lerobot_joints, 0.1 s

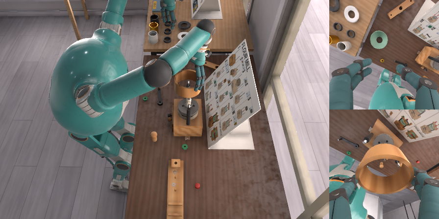R joints 144 41 -101 79 -46 105 -70, 439 -64 327, -25 -23 -94, 66 -75 0, 110, tips 0 -63 147, 12 64 148, -12 64 148. L joints 7 122 43 114 -51 99 -18, 342 315 345, 0 -1 -100, 45 -89 1, 54, tips 0 36 145, 12 -35 146, -12 -35 147. Torso joints 428. Base. Camera 413 -934 1221, -6 62 -79, 100 5 -3
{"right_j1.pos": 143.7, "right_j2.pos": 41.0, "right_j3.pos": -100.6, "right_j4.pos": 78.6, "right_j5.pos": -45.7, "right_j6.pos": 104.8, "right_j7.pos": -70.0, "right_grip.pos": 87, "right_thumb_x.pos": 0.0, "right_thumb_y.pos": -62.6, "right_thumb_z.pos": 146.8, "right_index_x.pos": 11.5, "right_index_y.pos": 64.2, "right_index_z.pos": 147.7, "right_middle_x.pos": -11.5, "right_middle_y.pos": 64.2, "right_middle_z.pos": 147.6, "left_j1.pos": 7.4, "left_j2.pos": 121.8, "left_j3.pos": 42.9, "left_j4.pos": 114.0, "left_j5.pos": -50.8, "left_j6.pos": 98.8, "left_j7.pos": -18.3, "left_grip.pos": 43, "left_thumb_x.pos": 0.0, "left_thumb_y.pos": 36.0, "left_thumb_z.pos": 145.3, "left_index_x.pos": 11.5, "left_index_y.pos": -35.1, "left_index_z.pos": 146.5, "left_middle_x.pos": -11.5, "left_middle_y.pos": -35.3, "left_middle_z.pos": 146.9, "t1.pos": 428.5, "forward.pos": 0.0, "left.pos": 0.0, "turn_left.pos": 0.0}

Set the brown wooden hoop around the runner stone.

{"right_j1.pos": 143.0, "right_j2.pos": 40.5, "right_j3.pos": -100.6, "right_j4.pos": 78.1, "right_j5.pos": -46.2, "right_j6.pos": 104.0, "right_j7.pos": -70.3, "right_grip.pos": 75, "right_thumb_x.pos": 0.0, "right_thumb_y.pos": -37.6, "right_thumb_z.pos": 148.8, "right_index_x.pos": 11.5, "right_index_y.pos": 43.1, "right_index_z.pos": 150.7, "right_middle_x.pos": -11.5, "right_middle_y.pos": 43.1, "right_middle_z.pos": 150.5, "left_j1.pos": 7.3, "left_j2.pos": 121.8, "left_j3.pos": 42.9, "left_j4.pos": 113.9, "left_j5.pos": -50.8, "left_j6.pos": 98.8, "left_j7.pos": -18.4, "left_grip.pos": 43, "left_thumb_x.pos": 0.0, "left_thumb_y.pos": 36.9, "left_thumb_z.pos": 145.5, "left_index_x.pos": 11.5, "left_index_y.pos": -34.8, "left_index_z.pos": 146.4, "left_middle_x.pos": -11.5, "left_middle_y.pos": -35.3, "left_middle_z.pos": 147.0, "t1.pos": 428.5, "forward.pos": 0.1, "left.pos": 0.0, "turn_left.pos": 0.0}
